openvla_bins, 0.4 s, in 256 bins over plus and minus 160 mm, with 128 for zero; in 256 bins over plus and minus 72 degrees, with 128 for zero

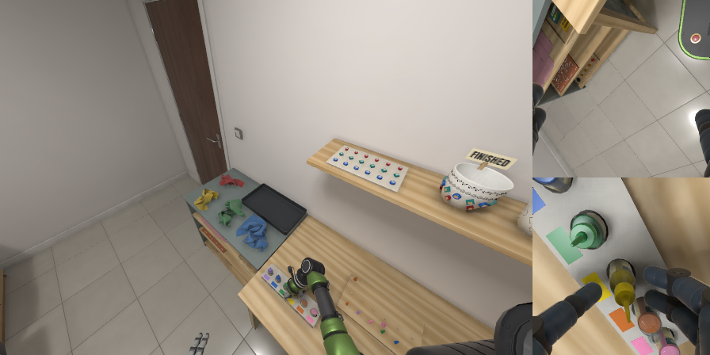R 142 567 869, 6 75 66, 92 -30 25, 36, tips 0 -26 145, 12 27 146, -12 27 146. L -217 608 571, 3 36 93, -4 93 -36, 126, tips 0 75 145, 12 -74 147, -12 -74 147. Base. Camera 1845, 0 -76 -65

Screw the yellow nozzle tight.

128 131 131 128 124 126 71 128 128 128 128 128 128 128 128 128 128 128 128 128 128 128 255 128 128 128 128 128 128 128 128 128 128 128 128
